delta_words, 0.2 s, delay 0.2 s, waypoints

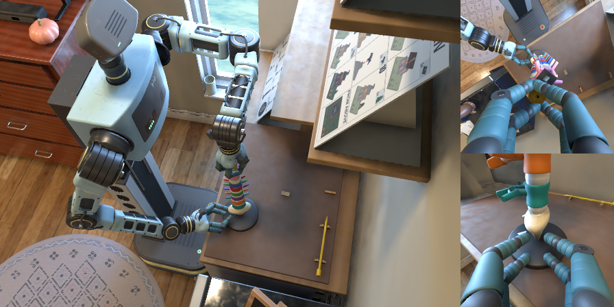R -132 1445 565, 87 37 33, 36 0 -93, 20, tips 18 -18 131, 19 18 131, -19 18 131, -19 -18 131. L -80 1111 583, -1 100 0, 71 0 70, 0, tips 20 -1 127, 19 -8 132, -19 0 127, -19 7 131. Base. Camera 2257, -7 87 50, 100 8 0

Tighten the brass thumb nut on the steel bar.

R down 2 tipaway 0 close 1t500501500i500500500m500503501r500500501 L left 1 cw 56t499485491i500534476m500523484r500469478 B500500500
